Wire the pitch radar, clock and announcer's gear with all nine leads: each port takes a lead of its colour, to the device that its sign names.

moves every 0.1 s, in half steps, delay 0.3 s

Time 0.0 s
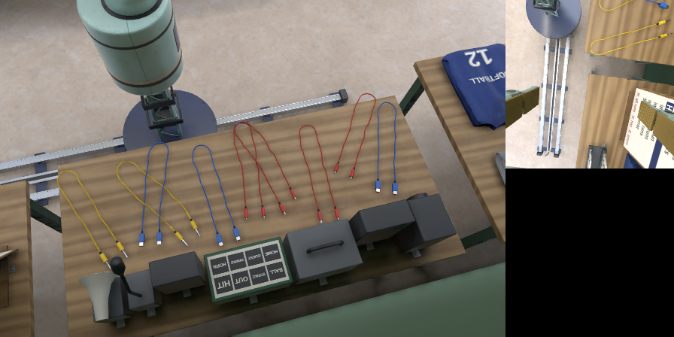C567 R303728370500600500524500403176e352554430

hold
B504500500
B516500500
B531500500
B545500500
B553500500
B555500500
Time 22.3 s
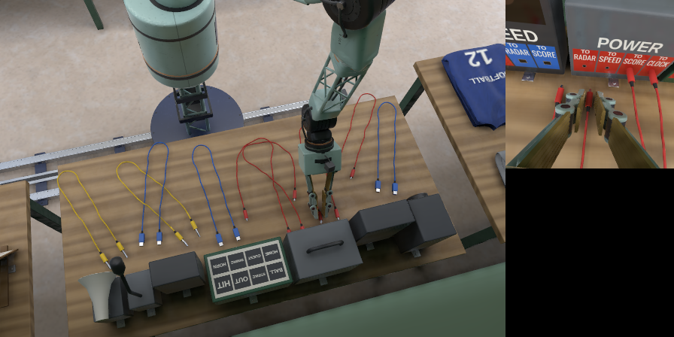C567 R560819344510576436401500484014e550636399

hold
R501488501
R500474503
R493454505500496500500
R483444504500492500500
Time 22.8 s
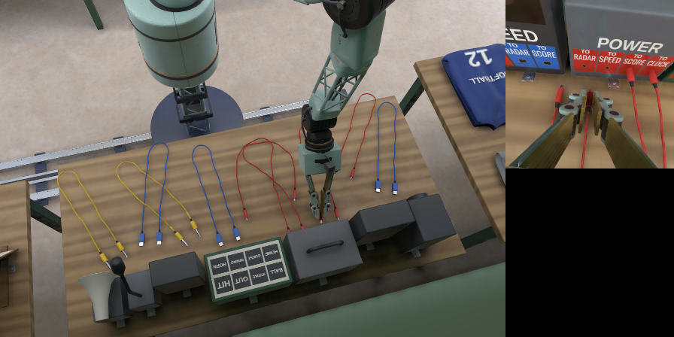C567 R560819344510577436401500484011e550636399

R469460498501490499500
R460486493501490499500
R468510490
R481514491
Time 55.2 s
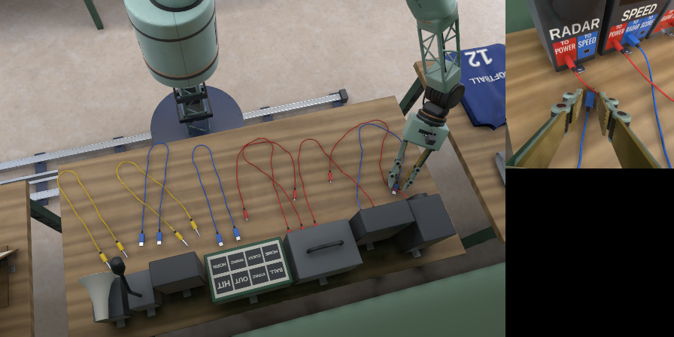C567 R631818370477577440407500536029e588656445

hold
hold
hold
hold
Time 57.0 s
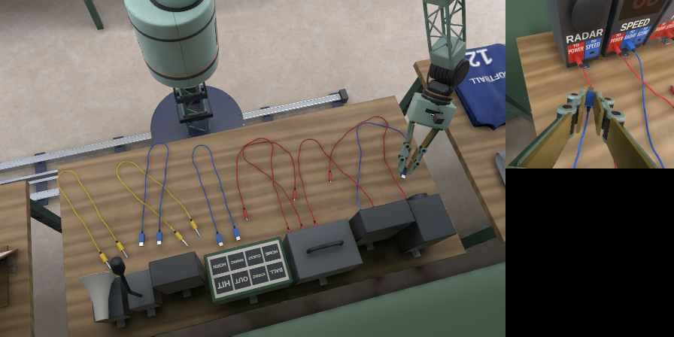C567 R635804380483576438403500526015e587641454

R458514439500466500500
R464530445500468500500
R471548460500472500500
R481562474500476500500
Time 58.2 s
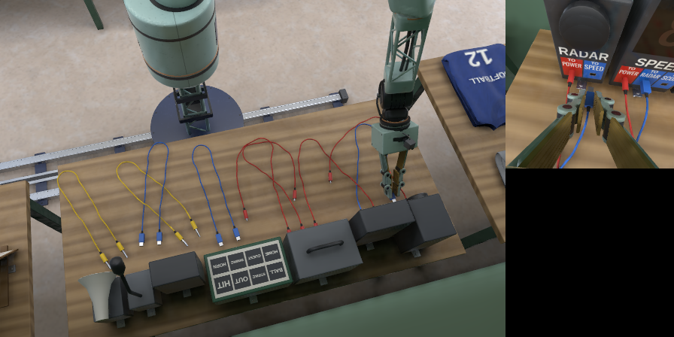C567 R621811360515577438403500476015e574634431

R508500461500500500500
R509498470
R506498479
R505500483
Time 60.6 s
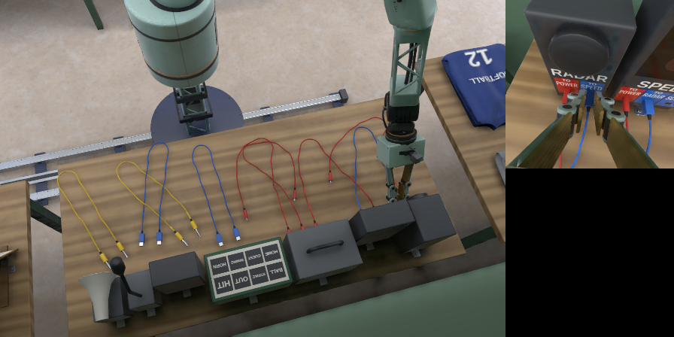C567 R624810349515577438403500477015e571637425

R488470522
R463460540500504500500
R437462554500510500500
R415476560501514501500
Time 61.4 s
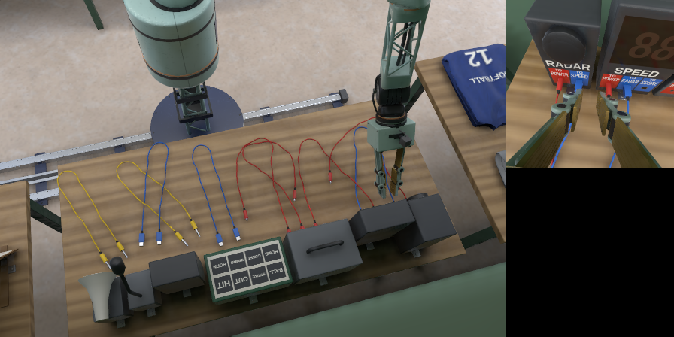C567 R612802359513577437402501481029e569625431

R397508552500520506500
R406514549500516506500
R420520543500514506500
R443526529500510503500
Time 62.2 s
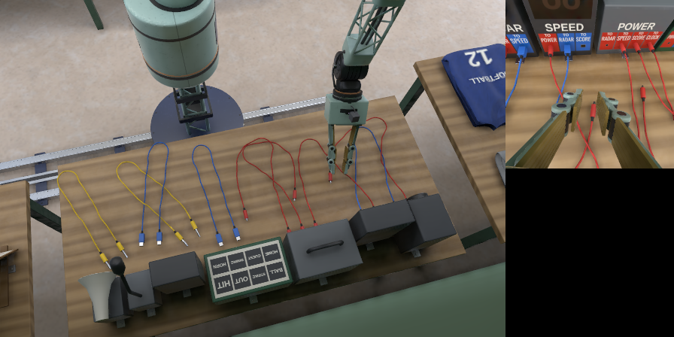C567 R575805380501576435400502500029e571622436

R500500500501502501500
R500500500
hold
hold
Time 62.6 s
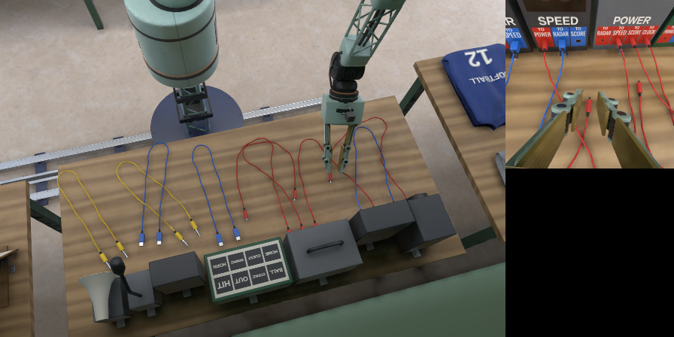C567 R573807381499576435400501502029e572624436

hold
R499514501500500500496
R499532499
R499544499
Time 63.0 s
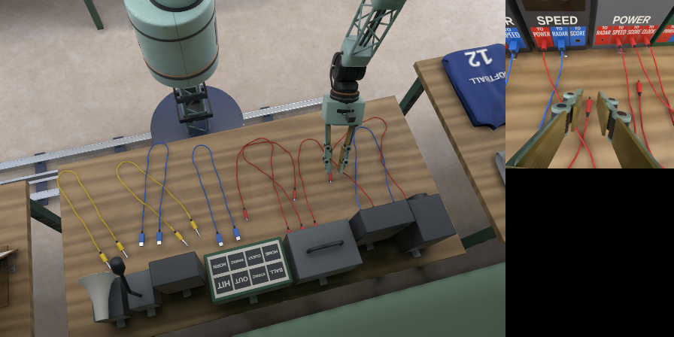C567 R573807381499577436400500502029e572624436

R499546499
R500536500
R500524500500500500500
R499510501
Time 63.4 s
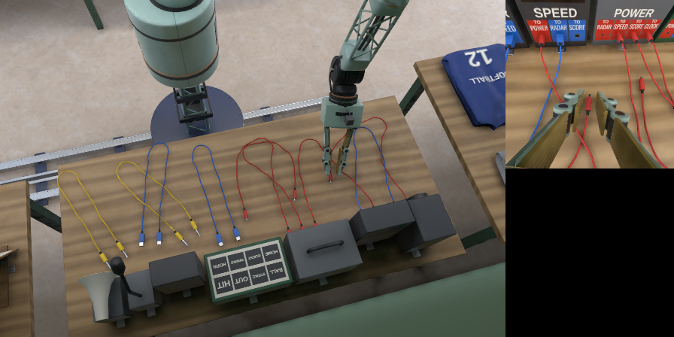C567 R573813380498577436400500503025e574630435

R499506501
hold
hold
R500500500500500500475
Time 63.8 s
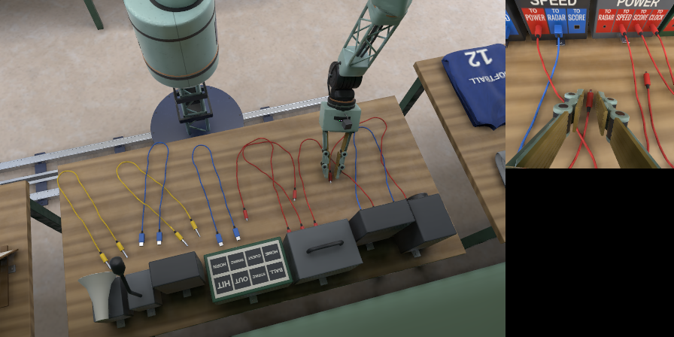C567 R573818380498577436400500503025e576635434

hold
hold
hold
hold
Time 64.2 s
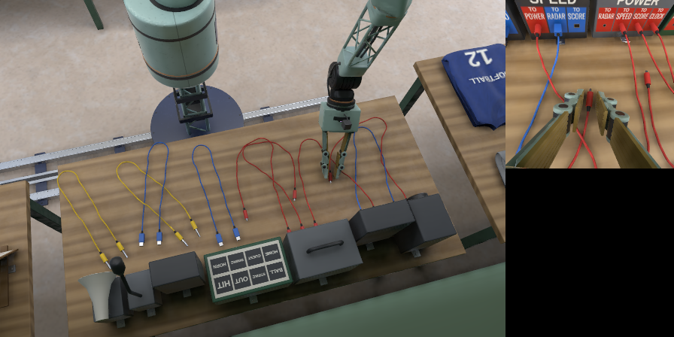C567 R573819380498577436400500503025e576636434

hold
hold
hold
R500484500
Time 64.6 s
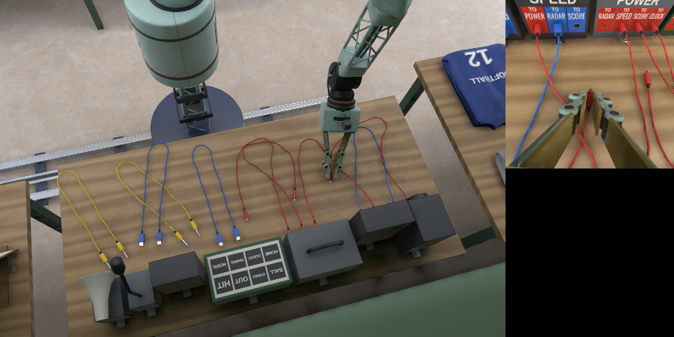C567 R573819380498577436400500503011e576636434

R498466496
R495444479500496500500
R491438456500490500500
R484450428501484501500
R479470410500478500500
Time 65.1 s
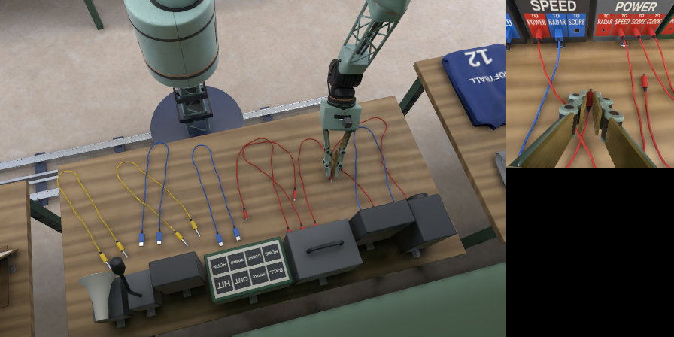C567 R572814380499576436400500502011e575633434

R479492399500476497500
R476504402500476497500
R475516415499480499500
R476522432499486499500
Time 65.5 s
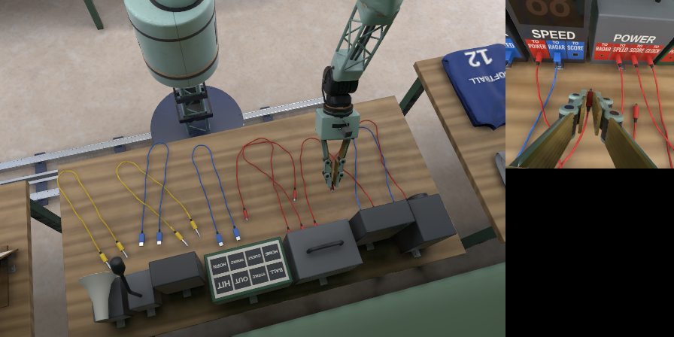C567 R569805364506577436401499490011e563622423

R483522457497492497500
R488518475499496499500
R495512490
hold
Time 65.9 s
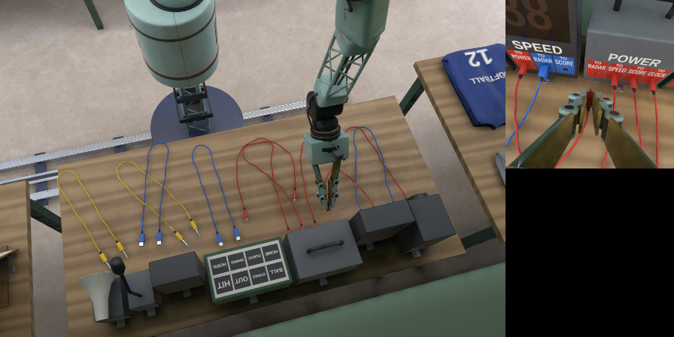C567 R564808348514577438402500478011e550624405

hold
hold
hold
R505500480
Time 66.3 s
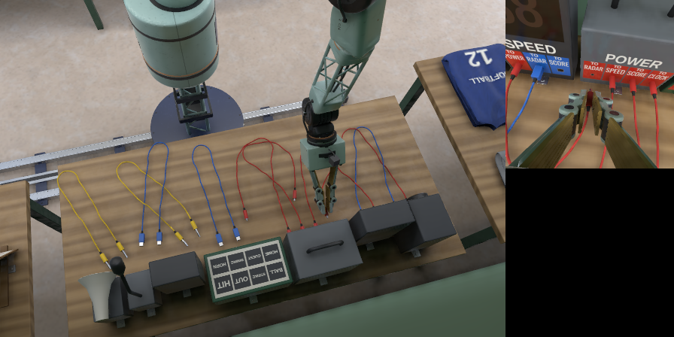C567 R563810346515577437403500477011e548627401

R508500461
R508502459
R507498466
R506498476499498499500
R505500483
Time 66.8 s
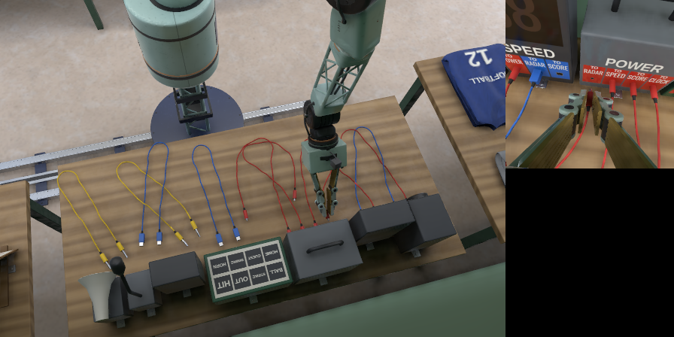C567 R564811342514577437403499477011e547628400

R504500487
R504498484
R505498483
R505498480
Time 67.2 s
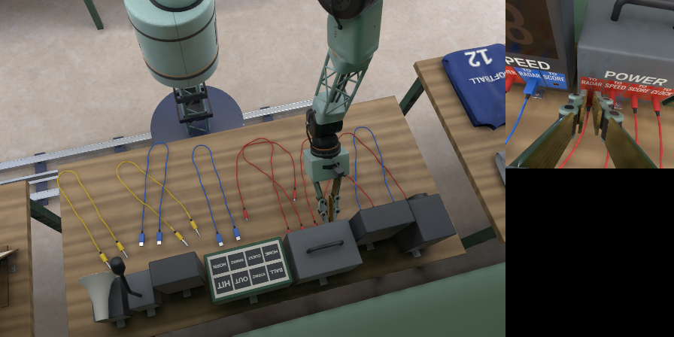C567 R565810337515577438403500476011e545628397

R506500479
R506498479
R506500479
R506500481
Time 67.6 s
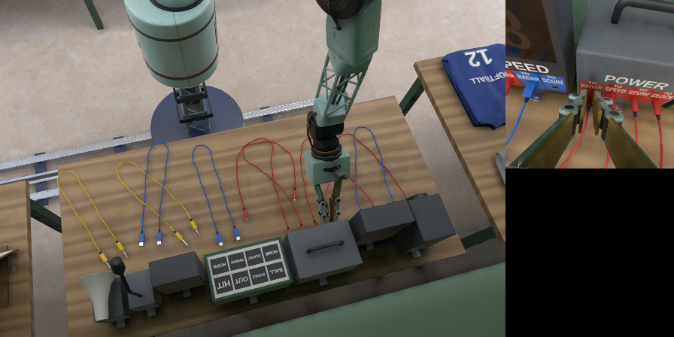C567 R566810335515577438403500476011e544628397

R504500490
R501500501
R500500503
hold
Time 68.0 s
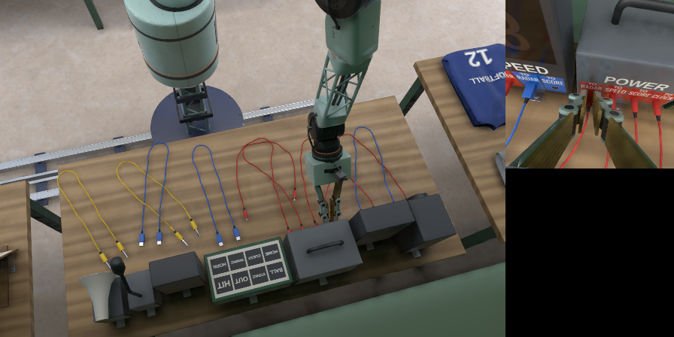C567 R566810335515578440403500476011e543627396

hold
hold
R500500500500500500514
R499500499500500500500
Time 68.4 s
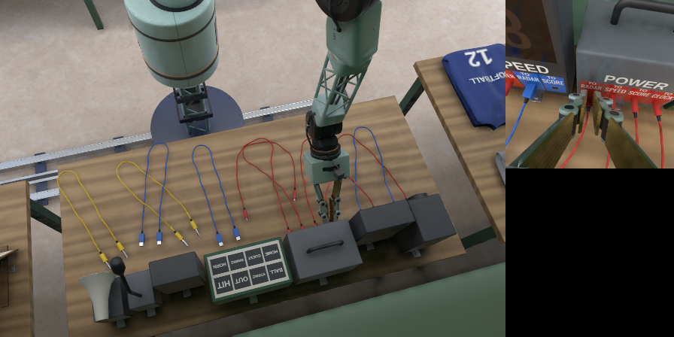C567 R566810335515576437403500476011e544628397

hold
R500498500
R499488507
R494476519
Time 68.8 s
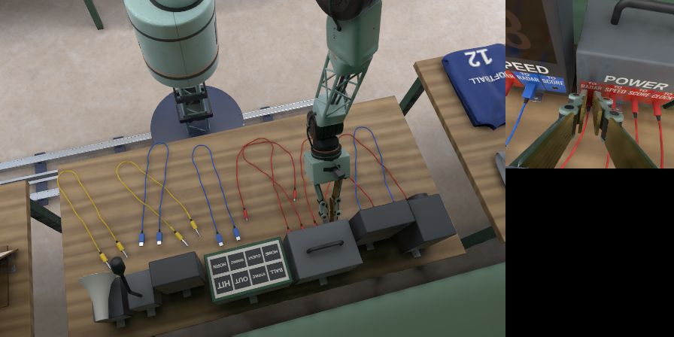C567 R566810335515577438403500476011e544628397

R477464536500506500500
R461462554500512500500
R447472563500520500500
R436488569500526500500
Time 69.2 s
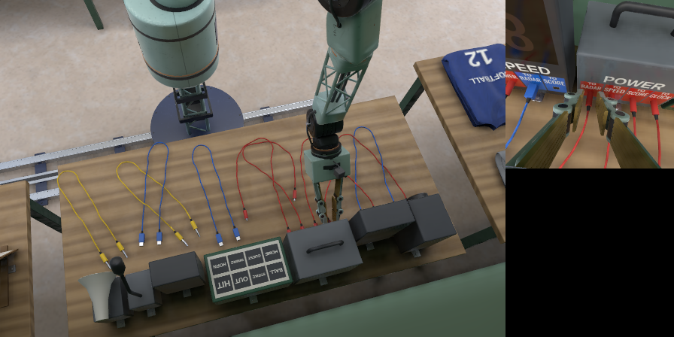C567 R565808336515577437403500476025e544626398

R431502569500530503500
R431508569500528503500
R440516559500524503500
R451522547500518503500
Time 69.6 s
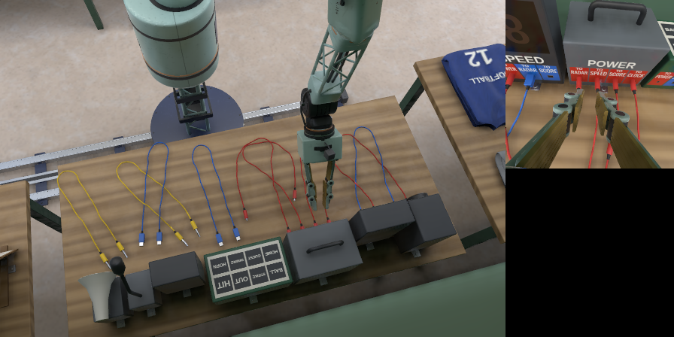C567 R555802349509577436401502488025e546619404

R467522533499512504500
R478520521500508503500
R492512509
hold
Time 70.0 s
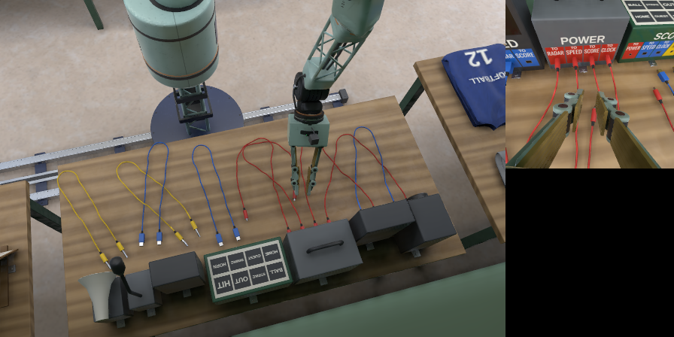C567 R543804361499577436400502504025e552622409

hold
hold
R501516499
R501532499
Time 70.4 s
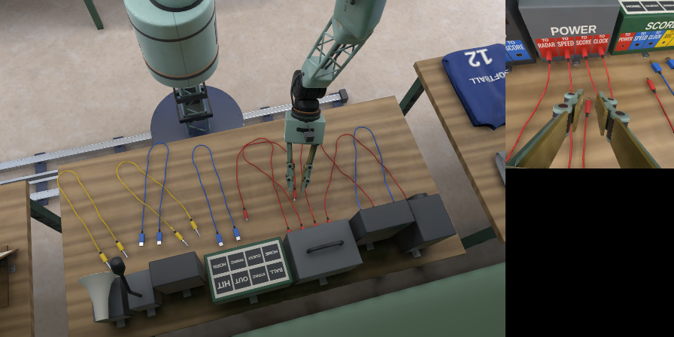C567 R540807364496576436400501507025e554625409

R500546500
R499544501
R499536501
R500524500
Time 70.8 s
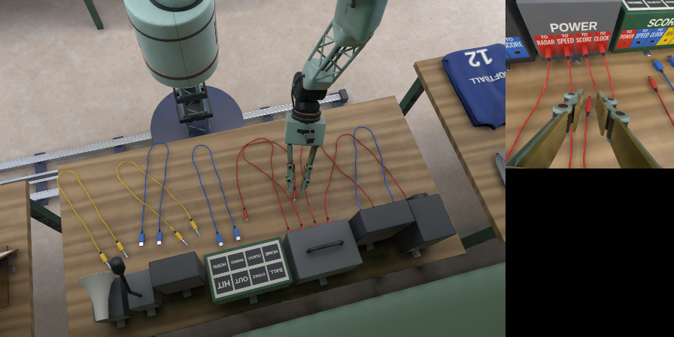C567 R540810364496577436400500507025e555628408

R500512500
R500506500
hold
hold
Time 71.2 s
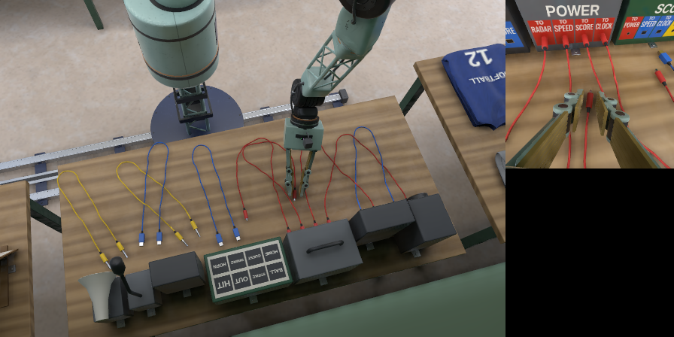C567 R540818364495576436400500507025e558637406

R500500500500500500475
hold
hold
hold
hold
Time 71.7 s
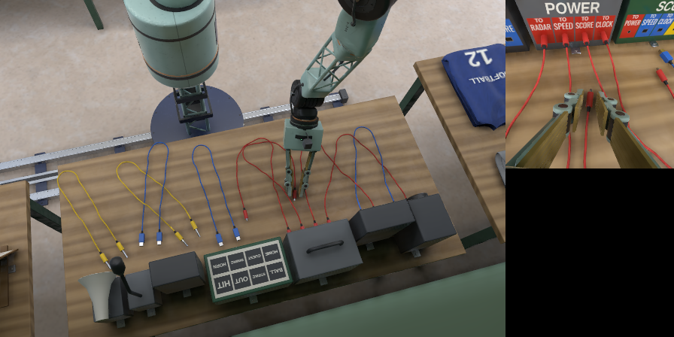C567 R540819364496576436400500507025e558637406

hold
hold
hold
hold
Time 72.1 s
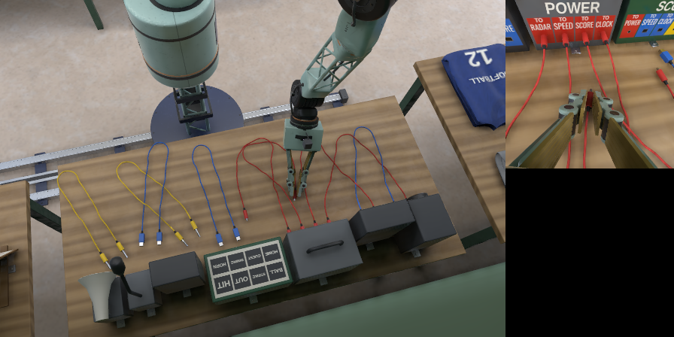C567 R540819364496576436400500507011e558637406

hold
R500484500
R499464499
R491438492501496501500
R482424481501490501500
R460430463501486501500
R442448444500482500500
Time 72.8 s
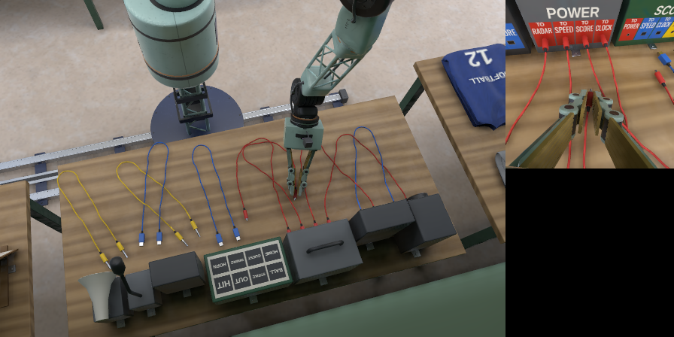C567 R540815364496576436400501507011e557634407

R432474432499480499500
R429492429499478499500
R429510429499478499500
R433524428499480499500
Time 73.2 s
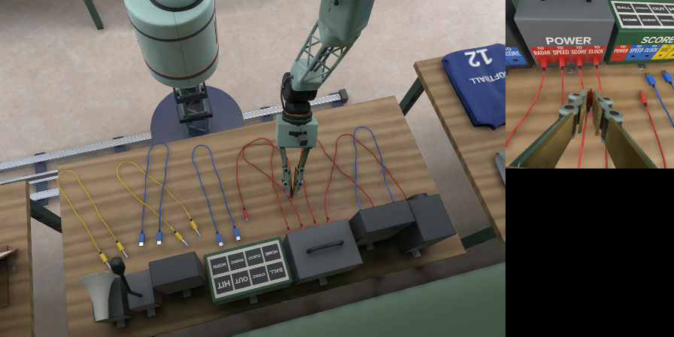C567 R533802357501577436400499498011e542619400

R445534436499484499500
R460540449499488499500
R475538466499492499500
R488528478
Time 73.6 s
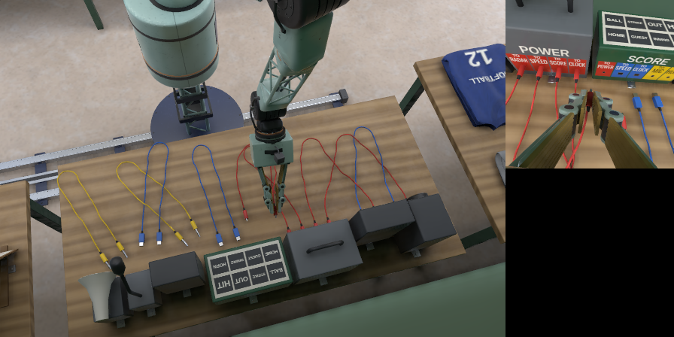C567 R518802342510577437401499483011e519621381

R494514492500498500500
hold
R500500500
hold
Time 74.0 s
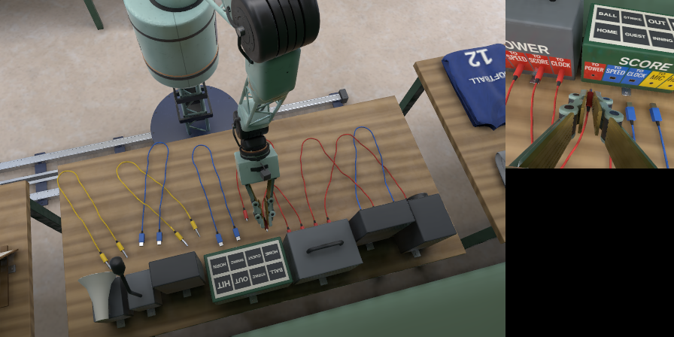C567 R512810334515576437403500477011e507628371

R501500499
R505500483
R508500464
R511502458
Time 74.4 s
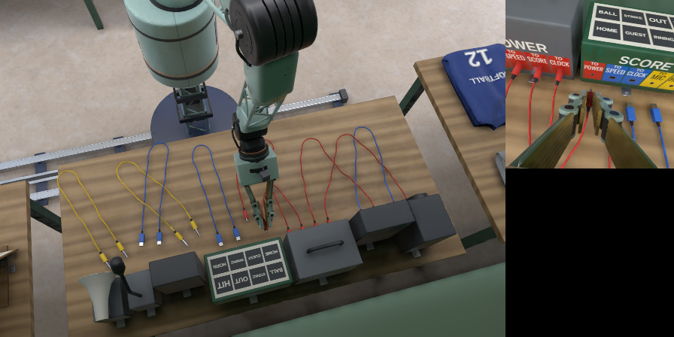C567 R512810334515576437403500476011e507629370

R510498466
R506498476
R503500481
R502500486
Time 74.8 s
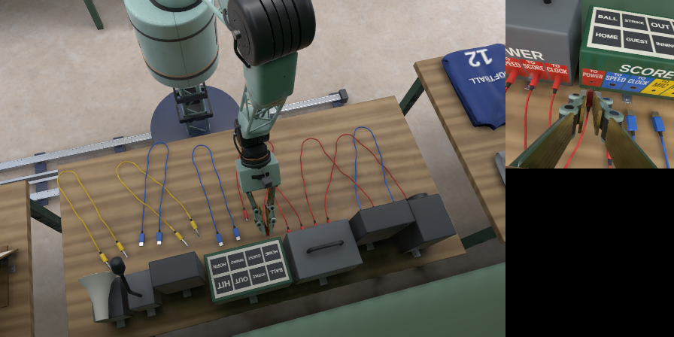C567 R514811328515577437403500476011e506628370

R504500484
R505500483
R506500479
R506500476
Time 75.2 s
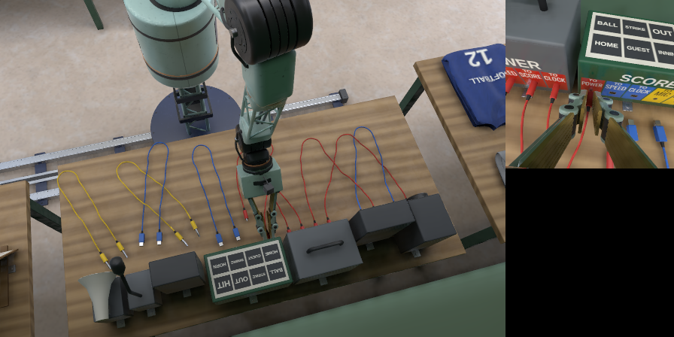C567 R515810324515577438403500476011e505628370

R507500474
R508500477
R506500479
R504500490
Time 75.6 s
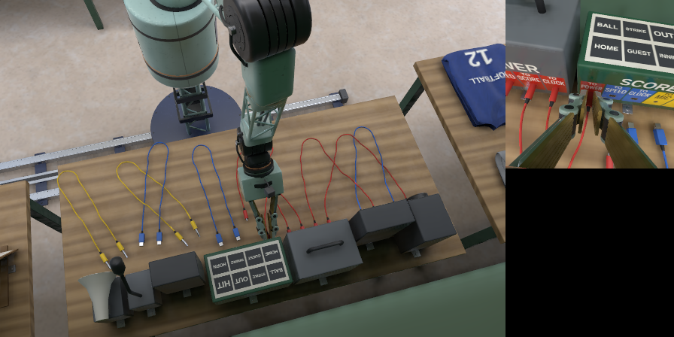C567 R515810322515578439403500476011e504627370

R500500500
R500500503
hold
hold
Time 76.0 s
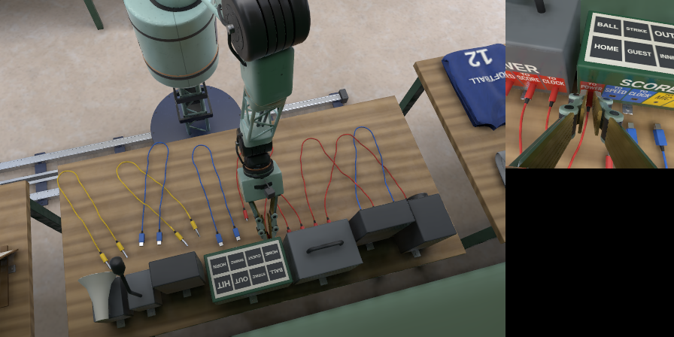C567 R515810322515578439403500476011e504626370

R500500500500500500518
hold
R500500500500500500500
R499498501
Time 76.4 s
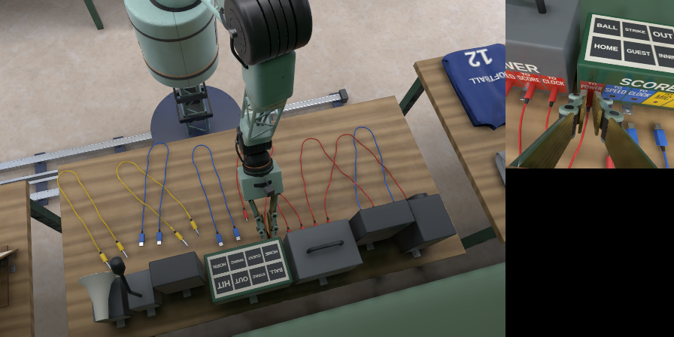C567 R515810322515577438403500476011e505628370

R499486507
R491474516
R468462523500498500500
R442462525500494500500
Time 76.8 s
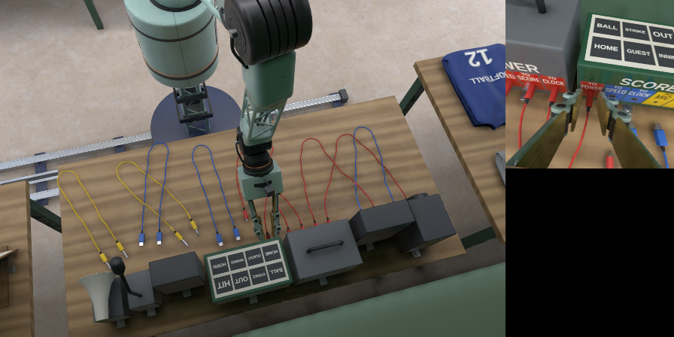C567 R515810322515576437403500476029e505628370

R419476520501492499500
R409494514501492499500
R414514508501492499500
R428522507500492500500
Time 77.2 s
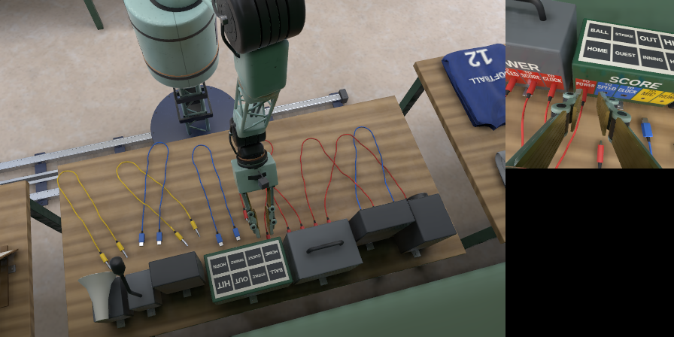C567 R509803327516576437403499475029e499621371

R452524508
R472520507
R489510503
hold
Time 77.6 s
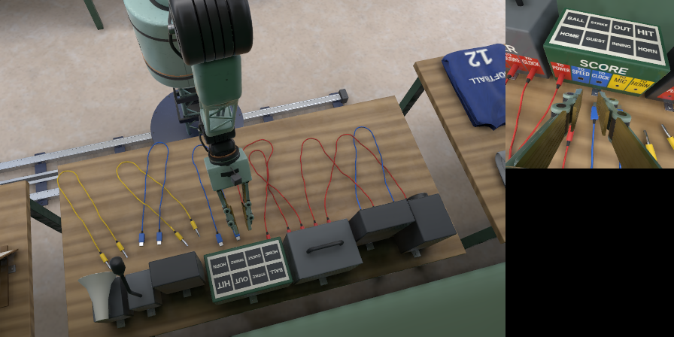C567 R492804329520577439405500469029e480623363

hold
hold
R500516500
R500532500
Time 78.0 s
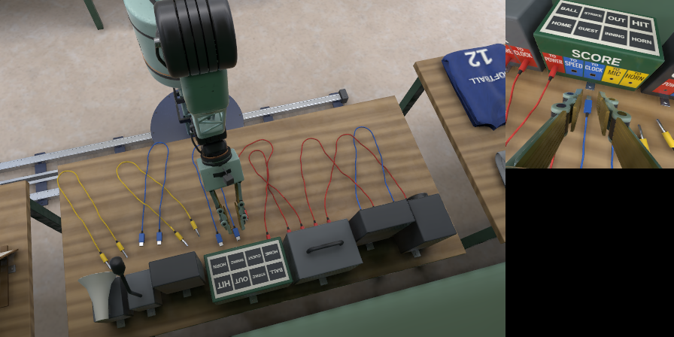C567 R488807330520576439405500468029e476626360

R500546497
R500544497
R500536500
R500524500
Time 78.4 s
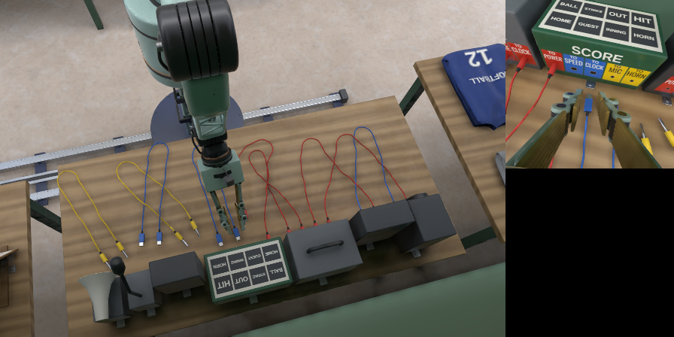C567 R488810330520577439405500469029e476630359

R500512503
R500506500
R500502500
R500500500500500500471
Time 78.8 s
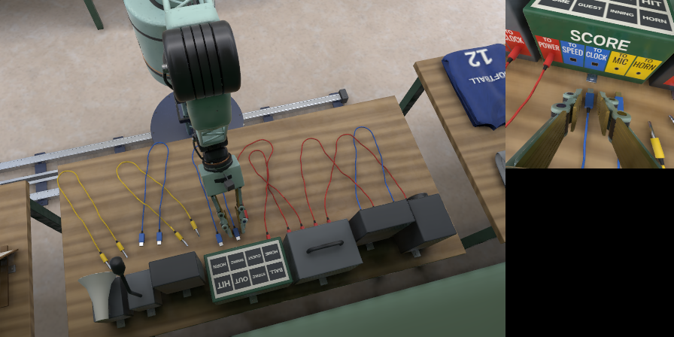C567 R488818330520577439405500469029e477638356

hold
hold
hold
hold
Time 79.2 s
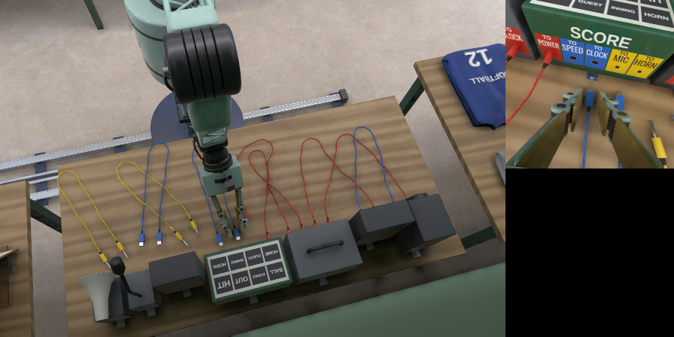C567 R488819330520577439405500469029e477639356

hold
hold
hold
R499484504
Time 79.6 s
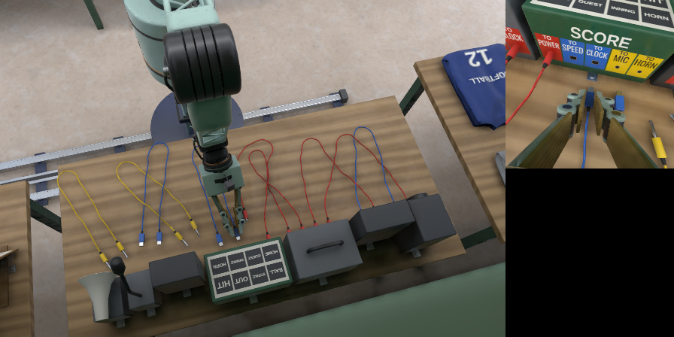C567 R488819330520577439405500469016e477639356

R499462507
R499432513
R506414517
R521406525
R539408528500502500500
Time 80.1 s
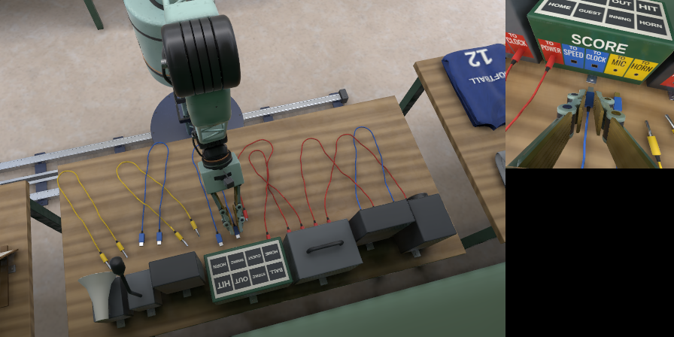C567 R488813331520576439405500469015e477635357

R563426528
R583444530500502500500
R599466531500502500500
R605484531500504500500
